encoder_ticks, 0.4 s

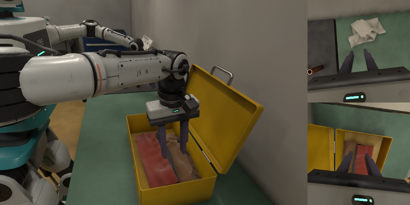R joints 103 50 -107 86 95 -79 -57, 544 -311 146, 11 0 -99, -99 -4 -11, 47. L joints 96 52 -108 87 80 -60 -134, 606 326 96, 37 1 -93, 9 -100 3, 37. Torso joints 363. Base. Camera 398 -687 511, 19 87 -46, 98 -20 3
3222,2616,834,3031,3134,1148,1402,47,3138,2635,822,3038,2956,1367,518,37,363,0,0,2048

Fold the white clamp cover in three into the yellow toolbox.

3222,2616,834,3031,3134,1148,1402,47,3132,2639,819,3030,2954,1376,489,37,363,0,0,2048
